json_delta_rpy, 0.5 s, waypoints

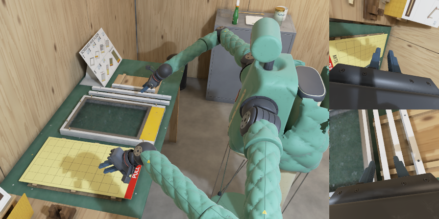R 722 -375 115, 67 -1 -74, 0 -100 1, 48. L 663 469 305, 82 0 -58, 58 0 82, 20. Base. Camera 290 1217 1244, 14 -77 -62, -98 -19 2

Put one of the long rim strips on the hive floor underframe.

{"right": {"position": {"x": -0.7, "y": -0.3, "z": 0.4}}, "left": {"position": {"x": -0.1, "y": 0.1, "z": 0.2}, "rotation": {"roll": 0.2, "pitch": -0.1, "yaw": 0.1}}, "base": {"forward": 62.5, "left": 8.3, "turn_left": 0.1}}
